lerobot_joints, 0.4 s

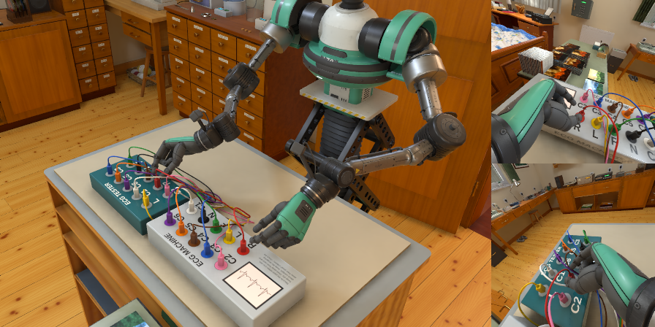R joints 57 5 -53 62 -15 -89 146, 692 -116 929, 75 3 -66, 2 -100 -2, 8, tips 15 30 125, 16 64 125, 6 43 74, -10 40 66, -22 39 60. L joints 50 45 -44 78 47 -36 74, 697 252 950, 40 -62 -68, -85 -53 -2, 10, tips 15 -29 125, 15 -65 126, 7 -44 74, -10 -41 64, -22 -39 60. Torso joints 285. Camera 1235 738 1613, -60 -58 -55, -70 71 2
{"right_j1.pos": 56.7, "right_j2.pos": 5.0, "right_j3.pos": -53.1, "right_j4.pos": 62.3, "right_j5.pos": -15.5, "right_j6.pos": -88.8, "right_j7.pos": 145.8, "right_grip.pos": 9, "right_thumb_x.pos": 15.2, "right_thumb_y.pos": 30.2, "right_thumb_z.pos": 124.5, "right_index_x.pos": 15.5, "right_index_y.pos": 63.8, "right_index_z.pos": 125.1, "right_middle_x.pos": 6.1, "right_middle_y.pos": 43.3, "right_middle_z.pos": 74.2, "right_ring_x.pos": -9.7, "right_ring_y.pos": 39.9, "right_ring_z.pos": 66.0, "right_little_x.pos": -21.5, "right_little_y.pos": 39.2, "right_little_z.pos": 60.0, "left_j1.pos": 50.4, "left_j2.pos": 44.7, "left_j3.pos": -44.3, "left_j4.pos": 77.7, "left_j5.pos": 47.0, "left_j6.pos": -36.1, "left_j7.pos": 73.7, "left_grip.pos": 11, "left_thumb_x.pos": 15.2, "left_thumb_y.pos": -29.0, "left_thumb_z.pos": 124.6, "left_index_x.pos": 15.1, "left_index_y.pos": -64.8, "left_index_z.pos": 125.8, "left_middle_x.pos": 6.7, "left_middle_y.pos": -43.6, "left_middle_z.pos": 74.1, "left_ring_x.pos": -9.9, "left_ring_y.pos": -41.0, "left_ring_z.pos": 64.4, "left_little_x.pos": -21.6, "left_little_y.pos": -39.4, "left_little_z.pos": 59.5, "t1.pos": 285.2}

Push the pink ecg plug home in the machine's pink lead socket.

{"right_j1.pos": 56.2, "right_j2.pos": 5.8, "right_j3.pos": -53.1, "right_j4.pos": 64.1, "right_j5.pos": -15.3, "right_j6.pos": -89.3, "right_j7.pos": 145.3, "right_grip.pos": 9, "right_thumb_x.pos": 15.1, "right_thumb_y.pos": 30.2, "right_thumb_z.pos": 124.6, "right_index_x.pos": 15.4, "right_index_y.pos": 63.8, "right_index_z.pos": 125.1, "right_middle_x.pos": 6.0, "right_middle_y.pos": 43.2, "right_middle_z.pos": 74.2, "right_ring_x.pos": -9.7, "right_ring_y.pos": 40.5, "right_ring_z.pos": 65.2, "right_little_x.pos": -21.4, "right_little_y.pos": 39.1, "right_little_z.pos": 59.5, "left_j1.pos": 50.7, "left_j2.pos": 44.6, "left_j3.pos": -44.4, "left_j4.pos": 77.4, "left_j5.pos": 47.5, "left_j6.pos": -36.1, "left_j7.pos": 73.2, "left_grip.pos": 9, "left_thumb_x.pos": 14.6, "left_thumb_y.pos": -29.5, "left_thumb_z.pos": 124.4, "left_index_x.pos": 14.8, "left_index_y.pos": -64.6, "left_index_z.pos": 125.5, "left_middle_x.pos": 6.6, "left_middle_y.pos": -43.3, "left_middle_z.pos": 74.1, "left_ring_x.pos": -9.9, "left_ring_y.pos": -40.0, "left_ring_z.pos": 65.7, "left_little_x.pos": -21.1, "left_little_y.pos": -39.7, "left_little_z.pos": 58.8, "t1.pos": 285.3}
